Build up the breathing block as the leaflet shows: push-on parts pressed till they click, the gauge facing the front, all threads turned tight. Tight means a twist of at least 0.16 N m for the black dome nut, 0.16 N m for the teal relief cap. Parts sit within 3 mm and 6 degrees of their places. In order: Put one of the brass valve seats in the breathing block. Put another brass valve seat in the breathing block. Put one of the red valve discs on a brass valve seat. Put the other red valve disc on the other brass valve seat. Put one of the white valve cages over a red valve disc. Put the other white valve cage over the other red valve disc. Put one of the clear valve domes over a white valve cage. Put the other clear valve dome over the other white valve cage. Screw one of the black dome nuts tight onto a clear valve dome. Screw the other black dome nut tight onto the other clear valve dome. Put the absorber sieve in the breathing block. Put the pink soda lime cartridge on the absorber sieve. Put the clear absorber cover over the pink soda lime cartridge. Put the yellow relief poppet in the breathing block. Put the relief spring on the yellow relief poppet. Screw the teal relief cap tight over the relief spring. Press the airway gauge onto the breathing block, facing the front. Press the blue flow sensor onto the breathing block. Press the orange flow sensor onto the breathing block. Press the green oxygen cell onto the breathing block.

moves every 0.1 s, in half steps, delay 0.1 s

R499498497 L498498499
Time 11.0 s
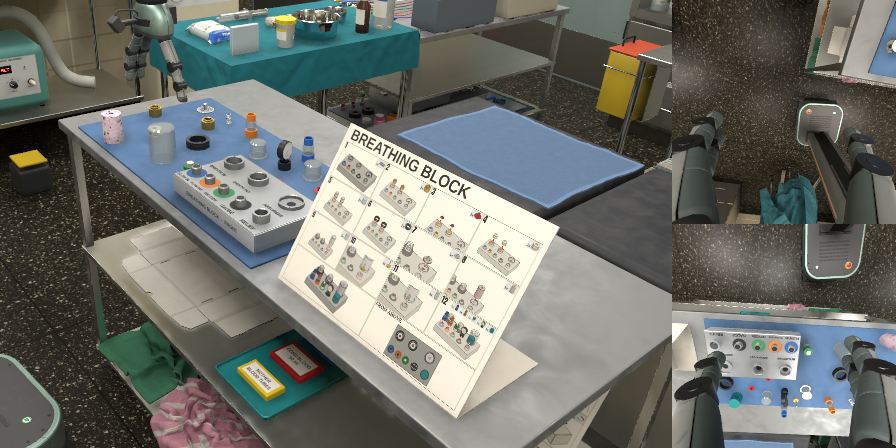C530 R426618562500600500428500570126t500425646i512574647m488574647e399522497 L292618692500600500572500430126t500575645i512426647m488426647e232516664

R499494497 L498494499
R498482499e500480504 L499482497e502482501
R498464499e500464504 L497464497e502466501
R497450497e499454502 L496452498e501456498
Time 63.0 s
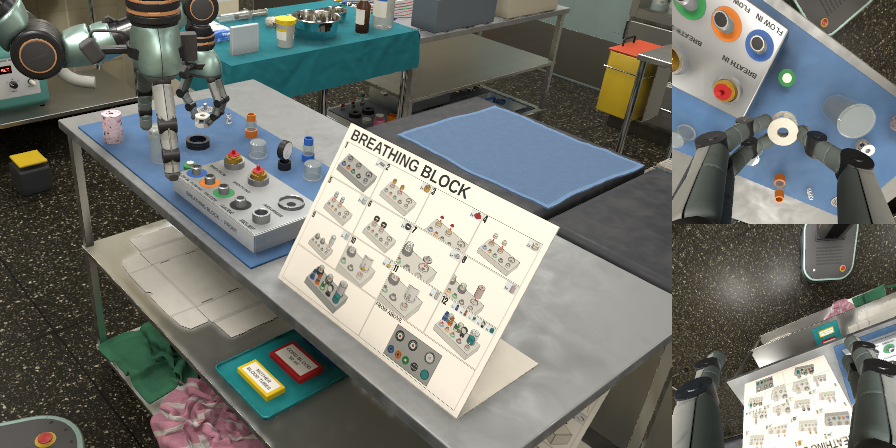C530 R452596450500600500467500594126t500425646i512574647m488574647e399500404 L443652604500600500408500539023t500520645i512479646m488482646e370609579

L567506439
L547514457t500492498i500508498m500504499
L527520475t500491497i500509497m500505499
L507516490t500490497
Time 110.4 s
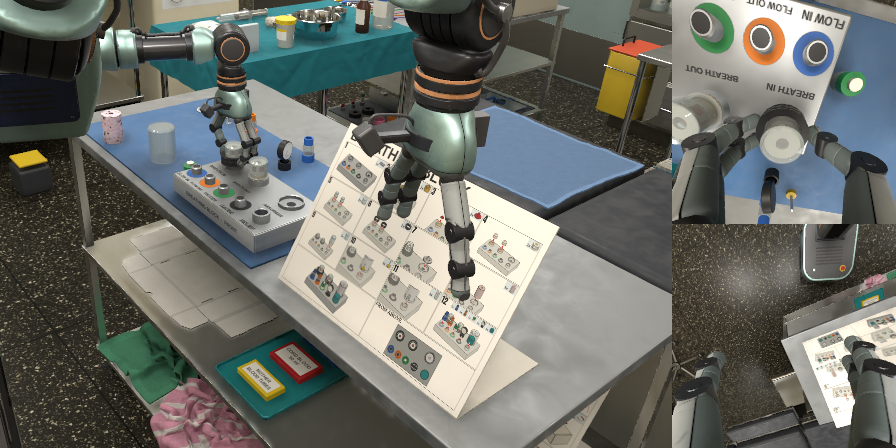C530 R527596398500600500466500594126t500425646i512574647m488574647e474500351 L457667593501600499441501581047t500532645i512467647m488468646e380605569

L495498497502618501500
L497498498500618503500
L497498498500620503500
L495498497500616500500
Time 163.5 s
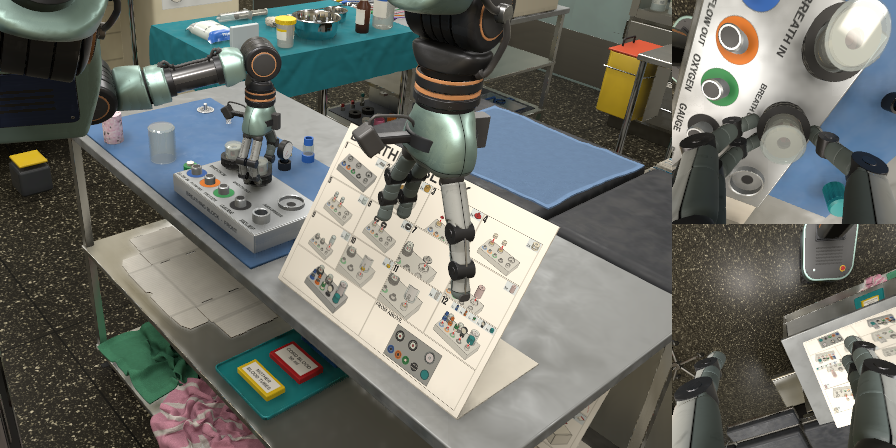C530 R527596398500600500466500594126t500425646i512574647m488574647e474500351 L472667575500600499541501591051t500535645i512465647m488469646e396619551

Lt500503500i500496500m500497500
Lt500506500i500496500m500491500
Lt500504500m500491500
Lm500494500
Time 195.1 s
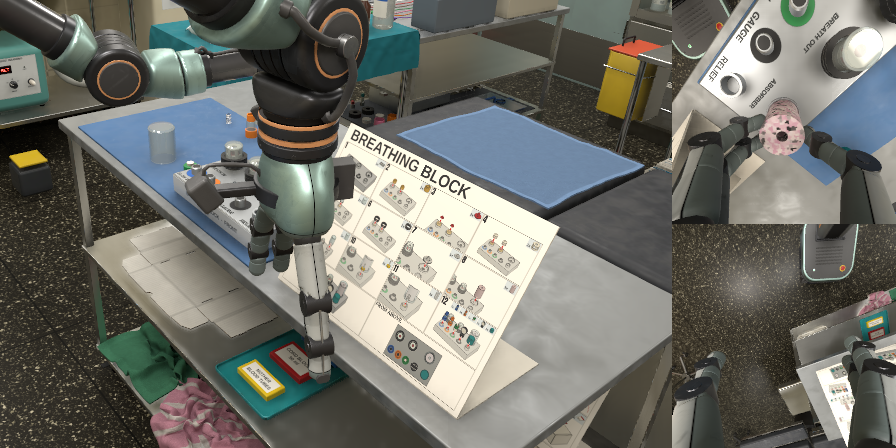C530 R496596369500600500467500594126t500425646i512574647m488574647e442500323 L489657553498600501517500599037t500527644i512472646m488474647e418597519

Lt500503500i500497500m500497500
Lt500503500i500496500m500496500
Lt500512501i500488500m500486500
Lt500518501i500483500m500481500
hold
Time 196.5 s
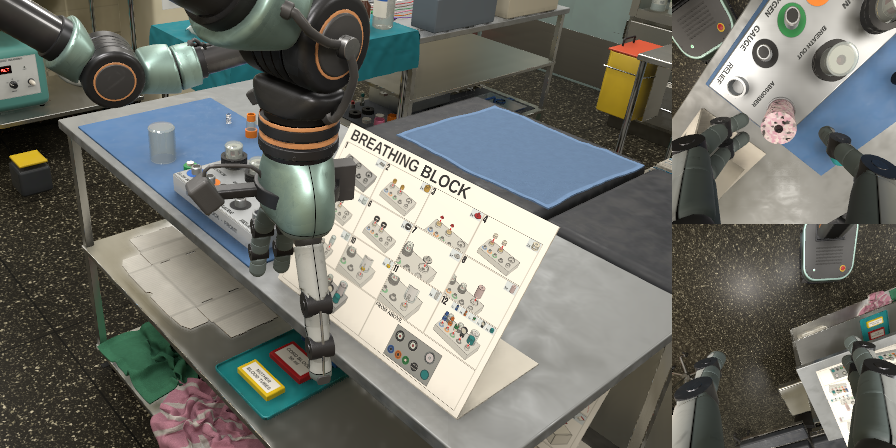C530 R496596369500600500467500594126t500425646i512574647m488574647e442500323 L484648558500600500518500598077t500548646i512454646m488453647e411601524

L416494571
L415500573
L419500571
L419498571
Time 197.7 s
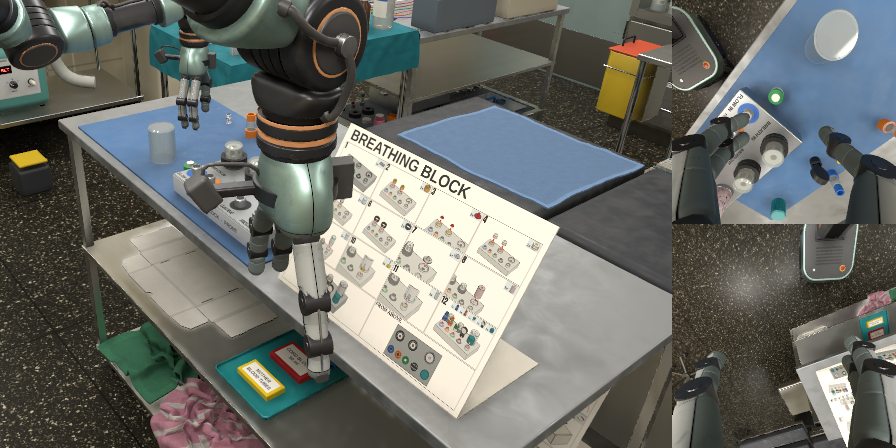C530 R495596369500600500467500594126t500425646i512574647m488574647e442500323 L433648604500600499518501598077t500548646i512454646m488453647e370593553

L419518568
L428530562
L439540550
L461542531
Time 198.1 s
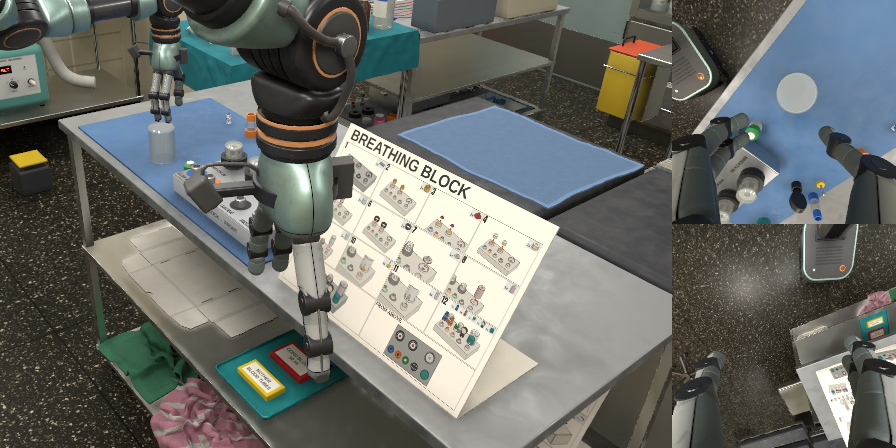C530 R495596369500600500467500594126t500425646i512574647m488574647e442499323 L417654618500600499518501598077t500548646i512454646m488453647e367588556

L481538513
L494522501
L497506498
hold
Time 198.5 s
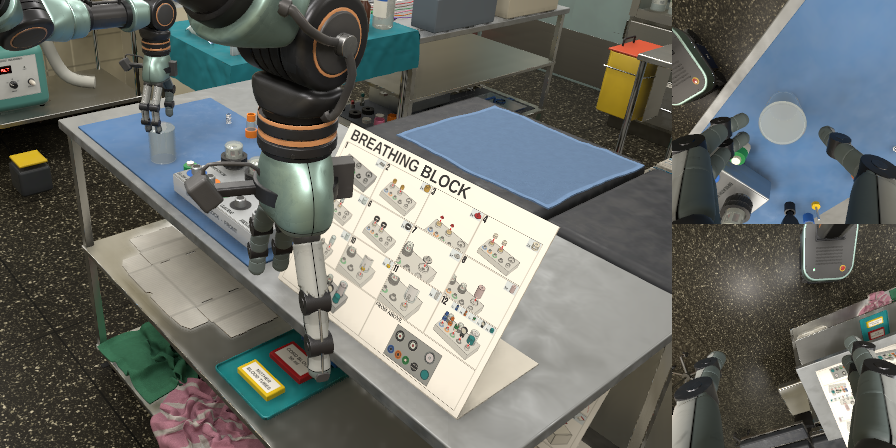C530 R496596370500600500467500594126t500425646i512574647m488574647e442499323 L413660621500600499518501598077t500548646i512454646m488453647e369589556

hold
L497512498t500495500i500505500m500505500
L495528497503500499500
L498528496i500505500
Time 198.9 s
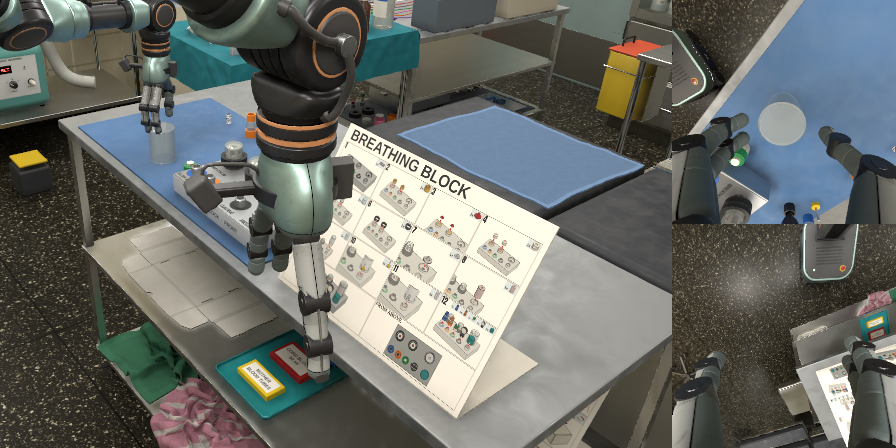C530 R495596369500600500467500594126t500425646i512574647m488574647e442499323 L413662621500600500518500598073t500546646i512456646m488455647e369590555

L498520496t500495500i500505500m500505500
L499510497i500505500m500505500
Lt500495500i500505500m500505500
Lt500495500i500505500m500505500
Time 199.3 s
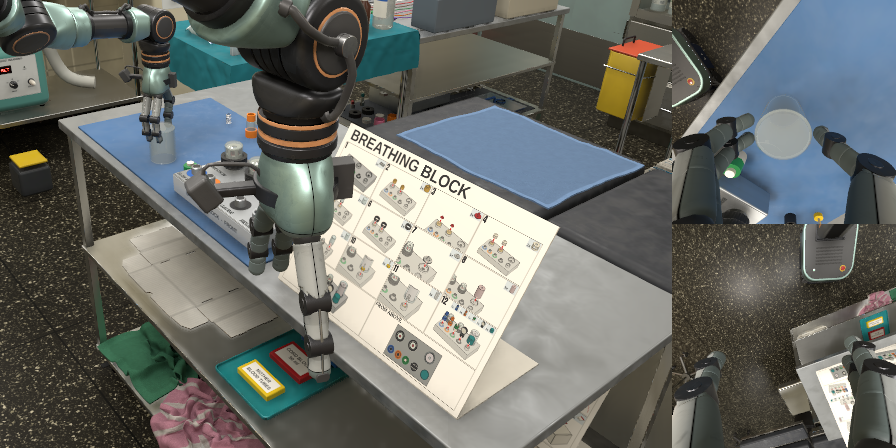C530 R495596370500600500467500594126t500425646i512574647m488574647e442499323 L413667621500600501518499598062t500540646i512461646m488461647e371591555

Lt500495500i500505500m500505500
Lt500495500i500505500m500505500
Lt500499500i500500501m500505500
Li500501500m500501500
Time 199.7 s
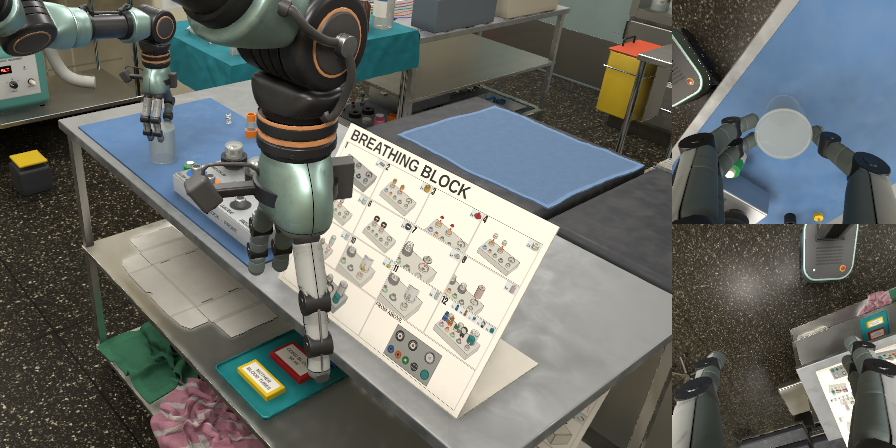C530 R495596369500600500467500594126t500425646i512574647m488574647e442499323 L413666621500600501518499598054t500537646i512465647m488466647e371591555

Lt500491498i500507499m500506499
L498492499t500482496i500513497m500512497
L502466497499500502500t500476493i500517496m500517496
L507436493i500517496m500517496
L527412485t500477494i500518496m500518496
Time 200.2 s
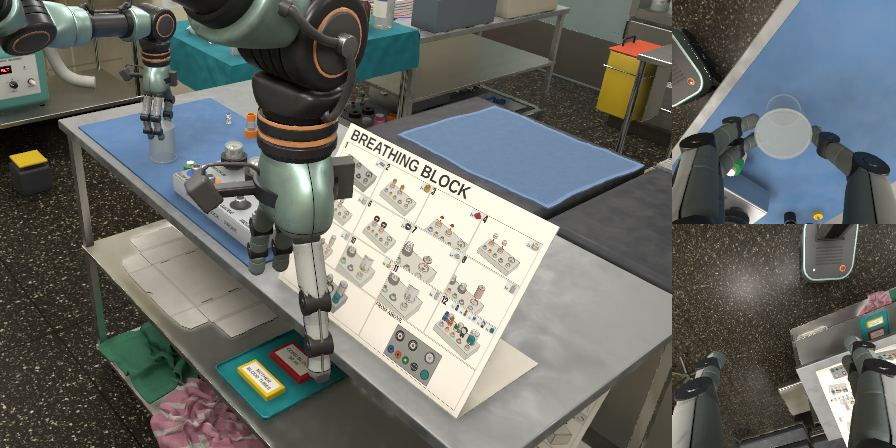C530 R495596370500600500467500594126t500425646i512574647m488574647e442499323 L414662621500600500518500598050t500534645i512466646m488467646e369589556

L547408474
L567416466
L579432457
L589446450
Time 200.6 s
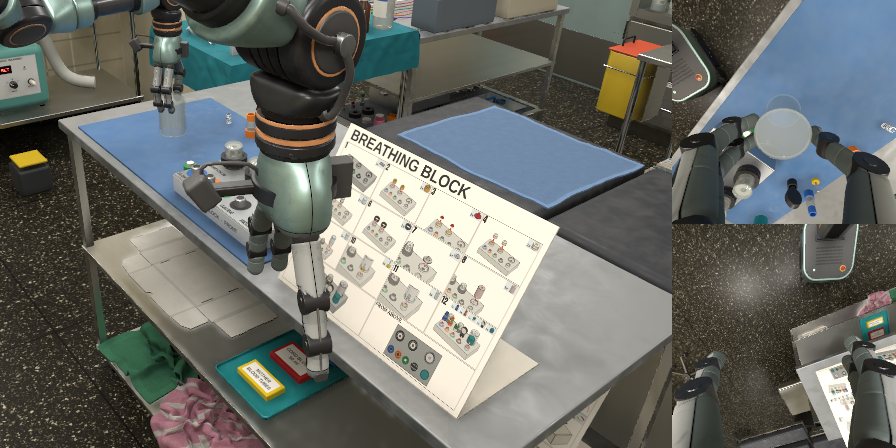C530 R495596369500600500467500594126t500425646i512574647m488574647e442499323 L425645615500600500518500598050t500534645i512466646m488467646e373588556

L589456445
L590464441
L588470437
L588474430
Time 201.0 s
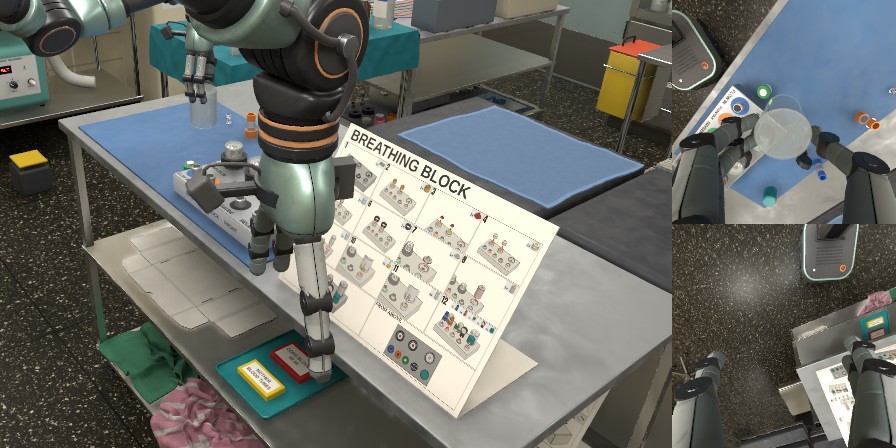C530 R496596370500600500467500594126t500425646i512574647m488574647e442500323 L444636604499600500518500598050t500534645i512466646m488467646e387591551

L585478427
L583484423
L579486421
L576488419
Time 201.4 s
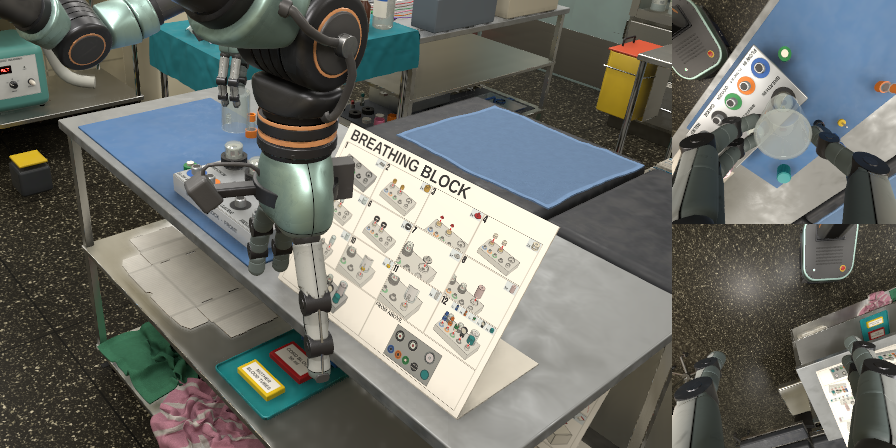C530 R496596369500600500467500594126t500425646i512574647m488574647e442500323 L462633588499600500518500598050t500534645i512466646m488467646e401593542

L574490415
L568494413
L566496409
L558500409
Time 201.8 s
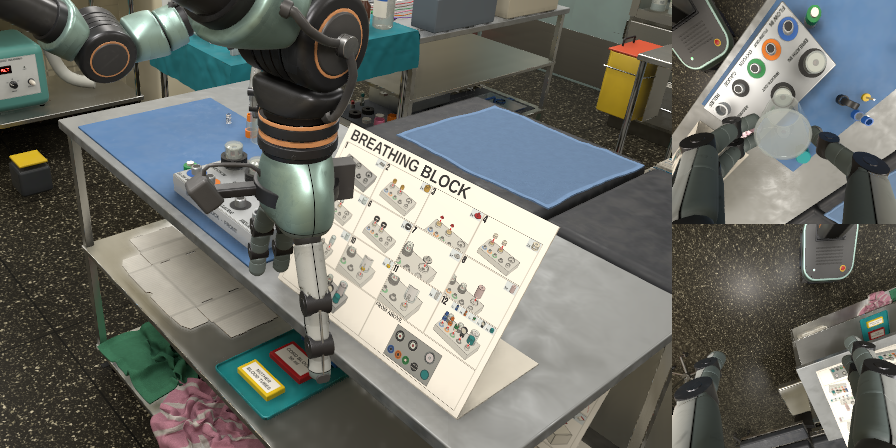C530 R496596369500600500467500594126t500425646i512574647m488574647e442500323 L478631570499600500518500598050t500534645i512466646m488467646e413594531

L551502416
L536514437
L522524462
L506518485
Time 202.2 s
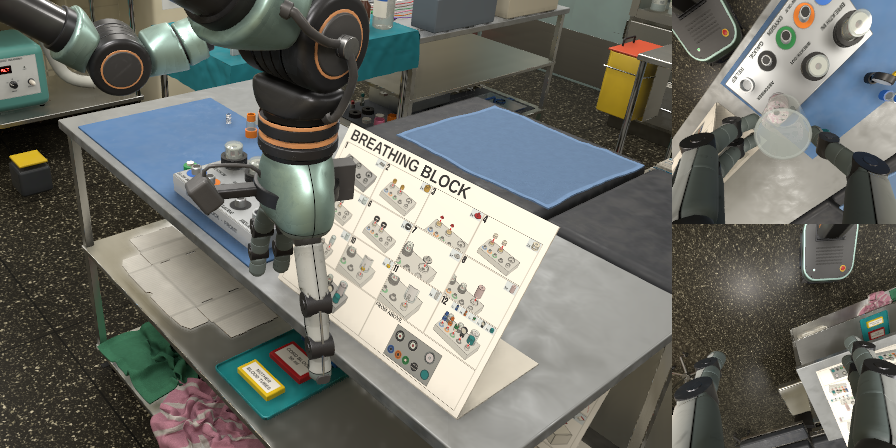C530 R496596369500600500467500594126t500425646i512574647m488574647e442500323 L489633555499600500518500598050t500534645i512466646m488467646e419595521

hold
hold
hold
hold
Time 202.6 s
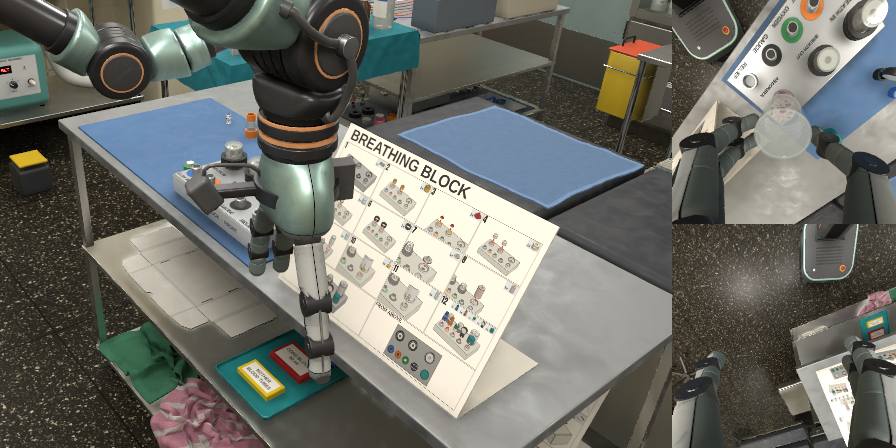C530 R496596369500600500467500594126t500425646i512574647m488574647e442500323 L489635554499600500518500598050t500534645i512466646m488467646e419595521

hold
L497502501t500468489i500526493m500526493
L496506499t500464486i500530491m500529491
L496510499t500463485i500531491m500530490
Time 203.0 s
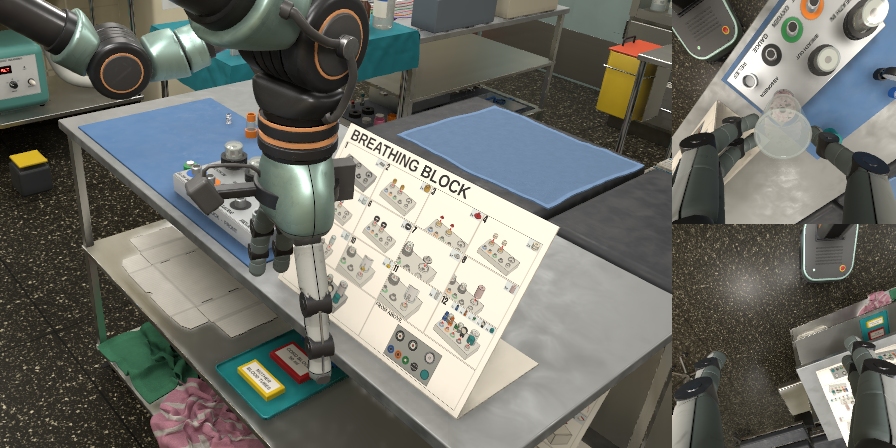C530 R496596369500600500467500594126t500425646i512574647m488574647e442500323 L489636553499600500518500598050t500533645i512466646m488467646e419595521

L497512501
L497522501
L497532501
L497538501
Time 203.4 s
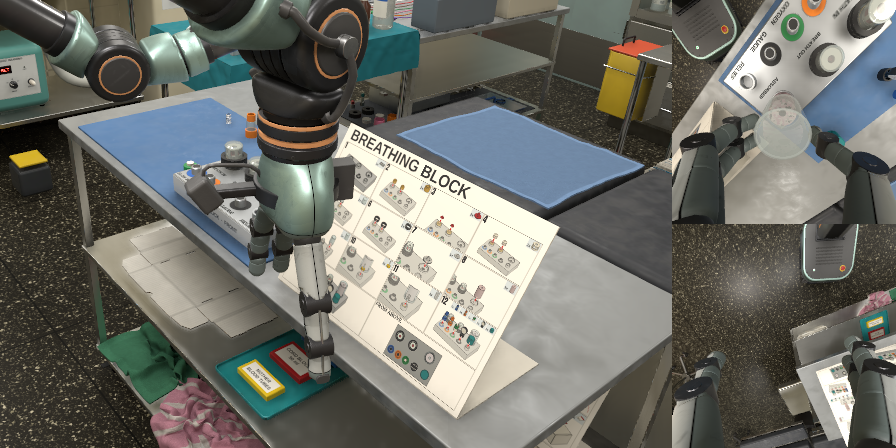C530 R496596369500600500467500594126t500425646i512574647m488574647e442500323 L489640553499600500518500598049t500533645i512466646m488467646e418596521

L497536501
L496536499
L496536499
L498538499
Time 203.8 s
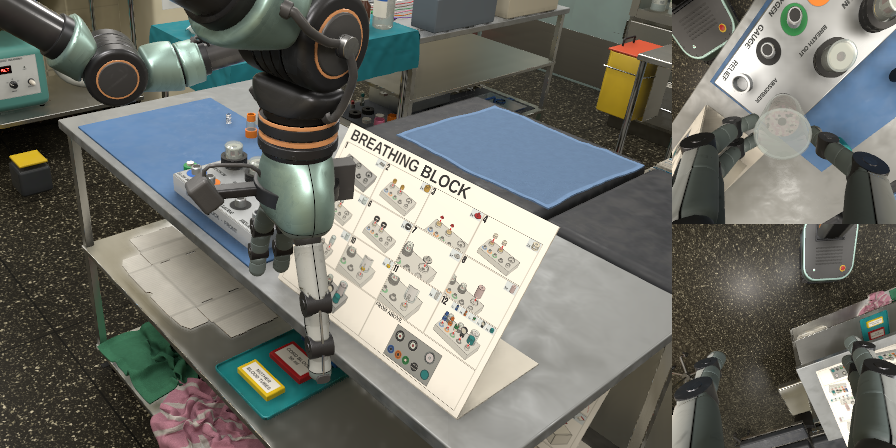C530 R496596369500600500467500594126t500425646i512574647m488574647e442500323 L489649554499600500518500598049t500533645i512466646m488467646e417598520

L498534499
L497526501
L497518501
L497516501
